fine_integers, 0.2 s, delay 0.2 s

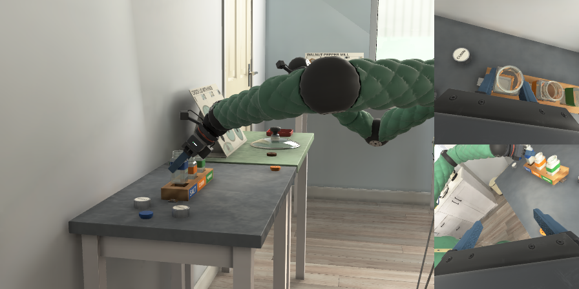R 650 -46 1006, -9 87 -49, 91 -13 -39, 110. L 858 412 849, 68 12 -73, 17 -99 -1, 43. Camera 112 1831 1188, 39 -90 -17, -92 -40 -1
65016,-4574,100615,-17591,-12159,-6062,11000,85768,41213,84873,-28498,-2363,-11296,4331

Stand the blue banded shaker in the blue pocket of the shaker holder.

64989,-4570,100634,-17581,-12160,-6080,11000,85737,41231,84046,-28503,-2354,-11298,3331
